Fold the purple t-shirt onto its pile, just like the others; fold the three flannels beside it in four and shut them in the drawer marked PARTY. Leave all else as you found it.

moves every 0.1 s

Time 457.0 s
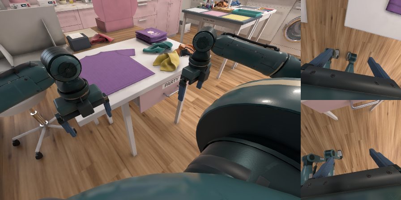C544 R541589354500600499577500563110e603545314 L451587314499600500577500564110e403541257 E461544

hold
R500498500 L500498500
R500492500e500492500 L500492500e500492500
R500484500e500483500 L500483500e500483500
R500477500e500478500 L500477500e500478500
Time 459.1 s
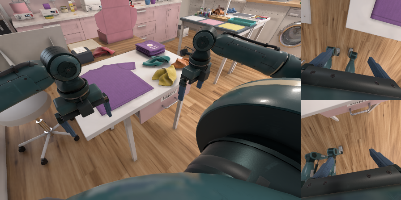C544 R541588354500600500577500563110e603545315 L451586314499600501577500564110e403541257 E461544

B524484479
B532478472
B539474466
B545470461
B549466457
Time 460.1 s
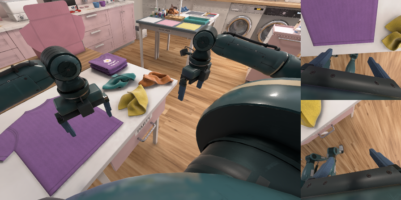C544 R541588354500600499577500563110e604545314 L451586314499600500577500564110e403540257 E461544

B546468458
B541472463
B536476468
B528481475
B520487482
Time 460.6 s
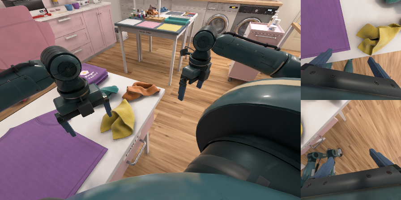C544 R541589354500600499577501563110e603545313 L451586314499600500577501564110e403540255 E461544

B511493490
hold
hold
B500500500
E513500
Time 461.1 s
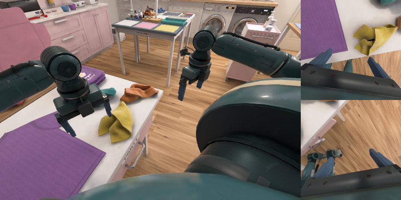C544 R541588354500600499577500563110e604545314 L451586314499600500577500564110e403540258 E461544

E540501
E574502
E605504
E625504
E631504
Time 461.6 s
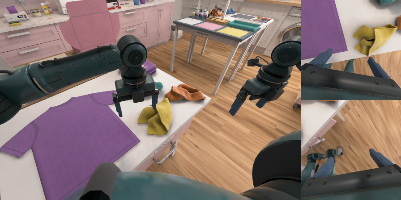C545 R593588322500600499598500521110e631544258 L495586327500600500598500522110e426540298 E488545

E621504
E595503
E559502
hold
hold
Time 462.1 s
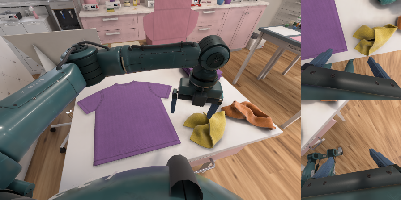C546 R622588278500600500598500481110e631544204 L533586321500600501598500482110e459540322 E511546

hold
hold
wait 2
L498500513502501500495
L495501527505502499488
L493501537507502498500
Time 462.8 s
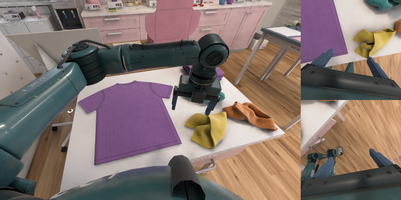C546 R622588276499600500598500480110e631544203 L533586327500600504598500479099e459539323 E511546

L493502542508502498489
L493503547508502498500
L493505550509503497490
L493506550510503497500e490499501
L493508550511503497490e493500501
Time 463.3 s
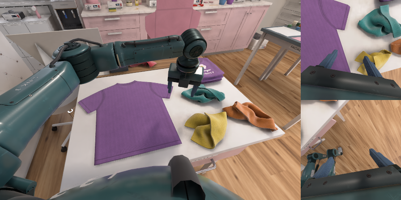C546 R622588276500600500598500480110e631544203 L529588352505598520597500475079e454539323 E511546

L495512549511502497500e495503500
L496518547509502497491
L496525544509502497500
L497530541509501497493
L499532536508501498500
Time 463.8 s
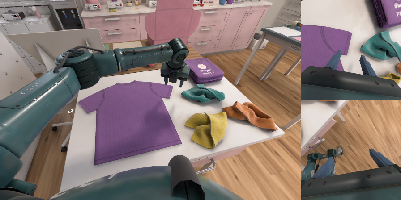C546 R622588276500600500598500480110e631544203 L526599377511593536596500471055e454544323 E511546

L500532531507501498495
L500530526506501498500
L500524520505501498500
L501514511
L502505502501500499500
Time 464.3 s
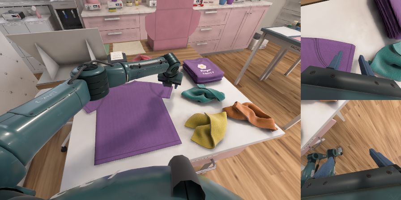C546 R622588276500600500598500480110e631544203 L526612390514589544595500470050e460552321 E511546

hold
hold
hold
L500500500
R499501500500501501500
R499502500
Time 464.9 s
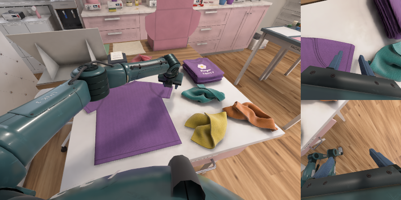C546 R622588276499600500598501480110e631544203 L526612390514588544595500470050e459552321 E511546

R498503500501502502500
R497504500501502502500e498509498
R496505500501503503500e498511499
R494506501501503504500e498510499
R493507501501503504500e498510498
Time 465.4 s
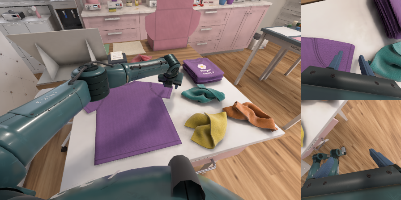C546 R620591277493600501597507475110e630548202 L526613390514588544595500470050e459552321 E511546

R491507502501503505500e497514500
R489509503501503506500e497516502
R487509506502503506500e497516503
R484510508502503507500e497517505
R481509509502503508500e496518508
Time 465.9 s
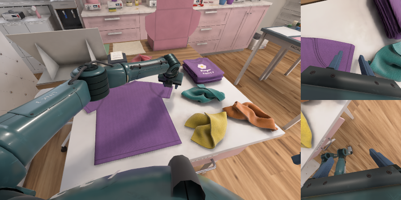C546 R612595280482598505593519470110e628556203 L526612390514588544595500470050e459552321 E511546

R478509511501502508500e496520510
R475508514502501508500e495522514
R472507516502500508500e495522516
R470505517501499508500e495521519
R467503519501498508500e495519523
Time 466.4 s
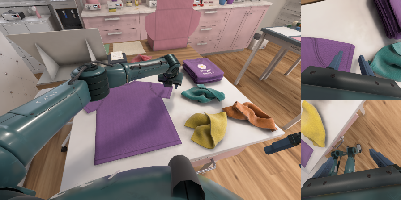C546 R597599288468594507590533470110e626567212 L526612390514588544595500470050e459552321 E511546

R465502520501497508500e494518526
R463500520501496507500e494516528
R462498520501496506500e494513531
R461495520500495505500e495509534
R461493518500494503500e494505536
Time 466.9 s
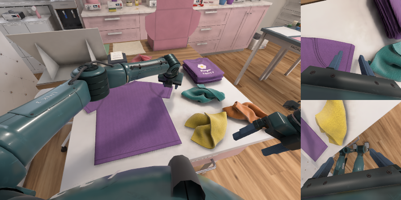C546 R576598299457590504588542478110e623575228 L526612390514588544595500470050e459552321 E511546

R462492516500493502500e494502536
R462491515500492500500e494498537
R464491513500492499500e494494537
R466490510501492497500e493491536
R469490508501492496500e493488535
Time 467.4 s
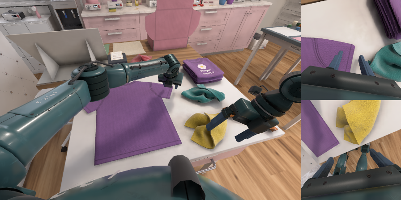C546 R556593306460592498591540491110e619573249 L526612390514588544595500470050e460552321 E511546

R472490507501493495500e493485534
R475492506501493493500e493482533
R479493504501494492500e492480530
R482493503501495492500e492479527
R485494503502495492500e493478524
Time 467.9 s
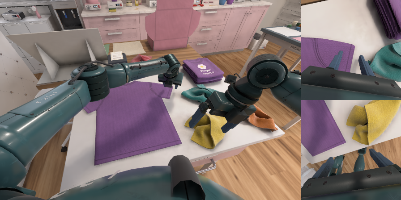C546 R544589308474596495597526503110e615563267 L526612390514588544595500470050e460552321 E511546

R489495503502495491500e493477522
R492495502502496491500e493478519
R494496501501498492500e495479515
R496497501501498492500e494479514
R498497502502498493500e495481511
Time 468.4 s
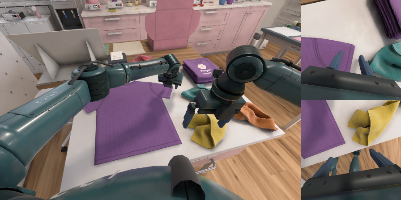C546 R541587309489599497599511509110e611551277 L526612390514588544595500470050e459552321 E511546

R499498502502499494500
R500498502502499494500e496489507
R500498501501499495500e497487506
R500499501501500497500
R500500501501500498500
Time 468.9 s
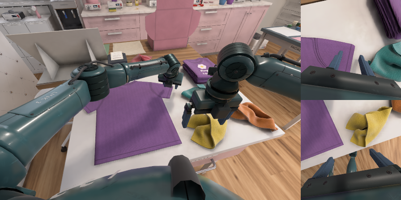C546 R541586310499600500599501511110e609545280 L526612390514588544595500470050e460552321 E511546

hold
R500499500
hold
hold
R499502500500500500491
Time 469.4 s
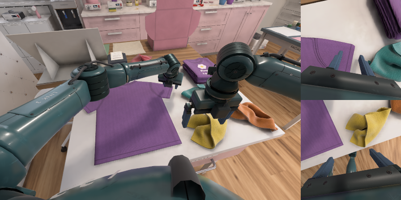C546 R541586310500600500599500511110e609545281 L526612390514588544595500470050e459552321 E511546

R496508501499499500500
R491515503499498500482
R487521505500497500500
R486525506500496500480
R484529507500495500500e487511508
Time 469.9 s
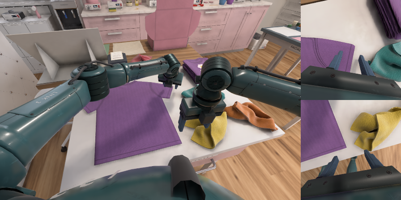C546 R535596312500600499599500516075e605549283 L526612390514588544595500470050e459552321 E511546

R483529507500495500479
R483528507500496501500
R484526506500496501486
R487523505501496500500
R490518505501497500500
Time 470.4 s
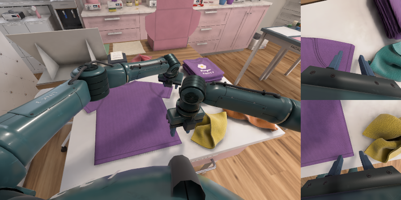C546 R527611316500600500597500524050e597556287 L526612390514588544595500470050e459552321 E511546

R494510502
hold
R500500500
hold
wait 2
R498501499 L497501502
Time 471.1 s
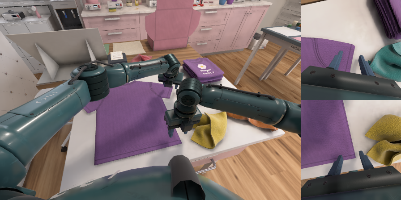C546 R526612316500600500597500525050e595557287 L526612390514588544595500470050e459552321 E511546

R495503498500500500497 L495502504
R493505498 L493503505
R494506498500500500496 L492504505
R495507498 L493505504
R495507499 L495506503
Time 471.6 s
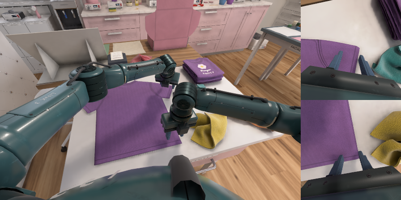C546 R523615315500600500597500525045e593559288 L523614392514588544595500470050e458553321 E511546

R497508500 L498507502
R499508500 L499507501e501500499
R500507500 L500507500
R500506500 L500506500
hold
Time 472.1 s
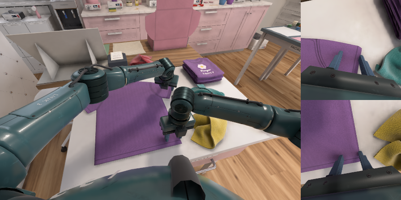C546 R522619315500600500597500525045e592561288 L522618393514588545595500470050e459554320 E511546

hold
R500500500
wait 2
R500501500 L500502500
R500502500 L500503500
R500503500 L500504500
hold
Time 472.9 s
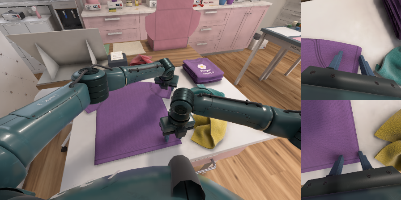C546 R522620315500600500597500525045e592561288 L522618393514588545595500470050e459554320 E511546

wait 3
R500503500
R500504500
hold
hold
R499503500499500500495 L499504500500500500494
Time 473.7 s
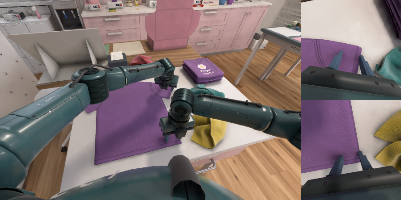C546 R522620315500600500597500525045e592562288 L522618393514588545595500470049e459554321 E511546

R498503500499500500490 L498504500500500500490
L497504501
R499503500500500499493 L496504501499500500492
R498503499 L495504501
R498503499500500499495 L497504501499500500493
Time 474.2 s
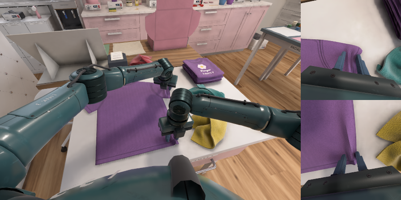C546 R521620315500600500597500525029e591562288 L521618393515588545595500470032e457555321 E511546

R498504499 L496504501
R498504500500500500494 L496504501500500500494
R497503499 L496504502
R498503499500501499495 L497504501499500501494
R498504499 L496504501
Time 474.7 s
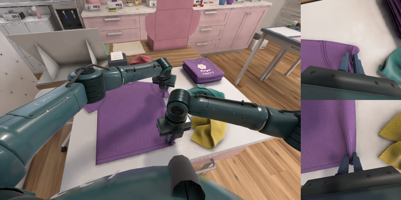C546 R519620314500600500597500525014e590562289 L520618394514588545595500469014e456555321 E511546

R498504500499500500493 L496504501500500500493
R497504499499500500493 L495504502500499500493
R498504499 L496504501
L497504501
hold
hold
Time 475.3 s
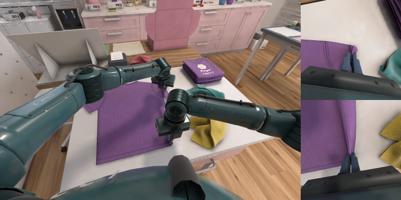C546 R518620314500600500597500525005e589562289 L518618394515588545595500470006e455555321 E511546

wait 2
R499501499500500499500 L498498501498498499500
R499498499500500497500 L497492500497495498500
R499496500501500495500 L497487500498493497500
R499495500501500495500 L497485499498493496500
R499495500501500495500 L494485499497492495500
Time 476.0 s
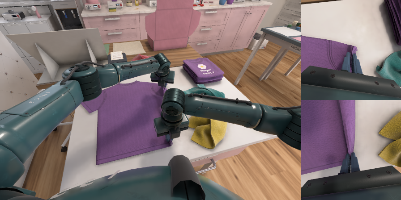C546 R518619314506600501597494525004e587561291 L517613394515589543598494479006e453553322 E511546

R498494499502500494500 L491484499497491495500
R497494499502500493500 L489483497497490494500
R496493499502500493500 L486483496497489493500e478491503
R496493499502500493500e485491508 L482485495497489493500
R495494498502500492500e484490508 L479486495497489493500
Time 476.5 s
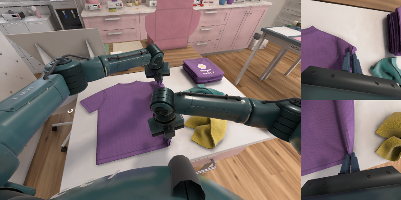C546 R516615313518598505595481524004e580557294 L510604392517589542598482498006e442549323 E511546

R494494498502500492500e480489509 L475487494497488492500
R493495498502500492500e481490508 L472489493498487492500
R493495498502500492500e479488508 L470491492498487491500
R493496498501500491500e477489507 L469494492498488491500
R493497498501500491500e476489506 L468498492499488491500
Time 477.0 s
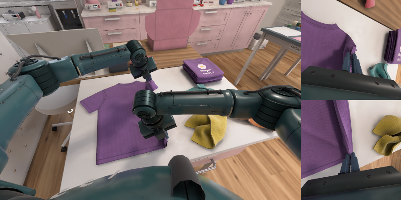C546 R513612312534594508591465523004e569551299 L495598388522588543592467522006e423548320 E511546

R492499498502500491500e476489505 L468501492500487491500
R493500498503500492500e476490504 L470505492500487491500
R493501498502500492500e476491503 L472507493501488492500
R494502499502500492500e476492502 L474511493501489492500
R494502499502500492500e479496500 L478513494501489492500
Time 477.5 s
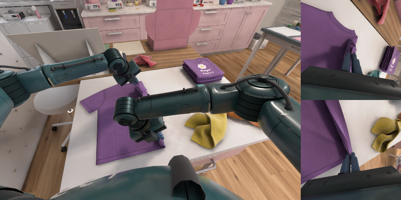C546 R509612312547588511585452522004e556546301 L480600384525584549579453540006e405552311 E511546

R496503499502500493500e478495500 L481514495502489493500
R496504498502500493500e481496499 L484514496502490493500
R497504499501500493500e483501498 L488515497502491494500
R498504499501500494500e485502498 L491515498502492495500
R499505499501500495500 L494515498502493495500
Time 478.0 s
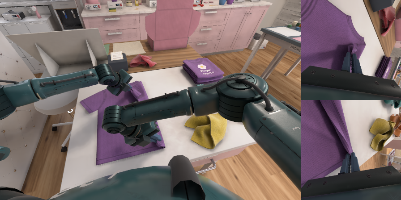C546 R507614311559580514577440520004e546546300 L471609382525578557564442551006e398556305 E511546

R499504500502500495500 L495513499502493495500
R499504500501499496500 L497511499502494496500
R500504500501500497500 L499510499502495497500
R500502500501500498500 L500506500
L500502500501499499500
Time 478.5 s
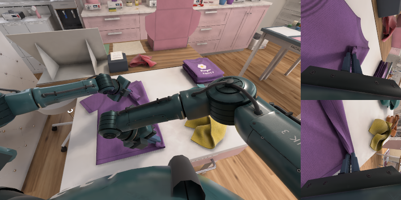C546 R507616311565575516572433518004e541547299 L469615381524574562553436555006e397560303 E511546

L500500500
hold
hold
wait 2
R502498500500500500510 L501499501500500500508
R503497501500500500519 L502497503500500501518
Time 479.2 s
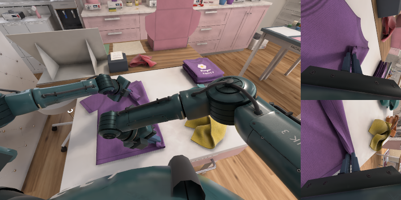C546 R507616311565574517572433518009e542547299 L469615381525574563553435555006e397561302 E511546

R504497501 L503496504
R504497501 L503497503
hold
R499499500 L500499499
R493499498 L498499490
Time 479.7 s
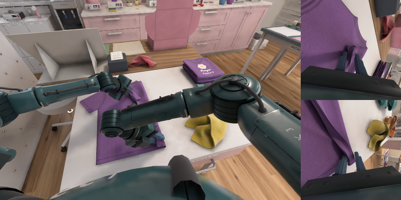C546 R508615311565574517572433518023e543546300 L470613382524574563553436555024e398560303 E511546

R486499496 L495499481
R482499495 L492498476
R483497495499500501504 L490495476500500499503
R487493496498500505500 L487491482
R491488497498500510506 L486488490499500500508
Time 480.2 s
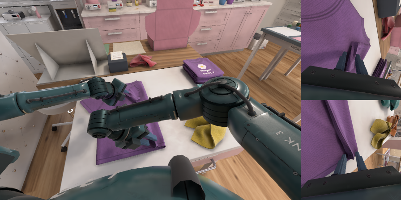C546 R501613309564576516573435519027e538546298 L467611372524574563553435555027e390558297 E511546

R495481496497500513500e520476507 L486482495
R498475495496500514503e524470507 L486477497e488485492
R499473494497500513500e524472505 L488477497e490484493
R500477495497500511500e520475503 L491479498e493486495
R501487497498500506500e512485501 L495489499
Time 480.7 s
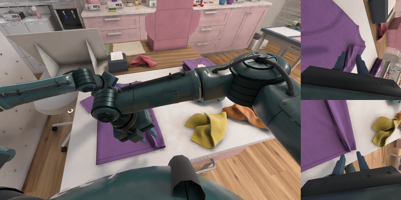C546 R499602307544589511586455522034e549533301 L460601369524574562553436556032e384552293 E511546

L499496500501500500503
hold
L500500500500500500500
R500500500
hold
hold
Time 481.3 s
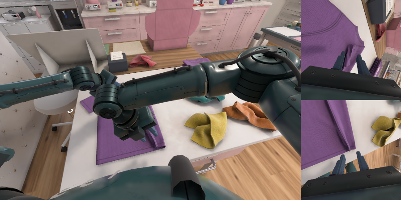C546 R499600306541591510588458523034e550532301 L459599369524574563553436555035e384551292 E511546

R503500502500500502497 L507501504497500503496
R506500503499500504492 L514501507494501505491
R509501505498500505500 L519501509491501506500
R510503506498500506494 L520502509490501508494
R510504506498500507500 L522503510489502509500
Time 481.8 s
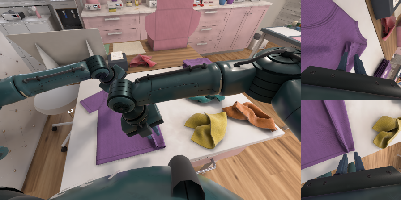C546 R503600309533594508591466524020e557533302 L467600373516584551560450563020e394552303 E511546

R511505506498500508493 L522505510488502510494
R510507505498500508500 L521507510487501511500
R509509505498500508495 L520508510486501511494
R507511504498500509500 L518509509486502511500
R506512503498500509493 L515511508486502511494
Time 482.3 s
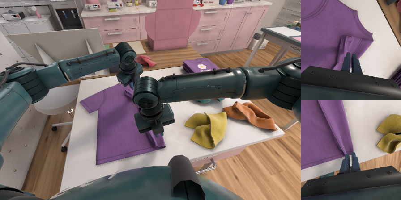C546 R507605311519598505595480525007e571536300 L477604378501596530568478569006e416552317 E511546

R504513502498500508500 L511512506487501511500
R502513502498500507500 L508512505489501509500
R501516501498500507500 L506515504493501506500
R501519500498500507500 L504519503497501503500e518503503
R500521500499500507500 L502522503
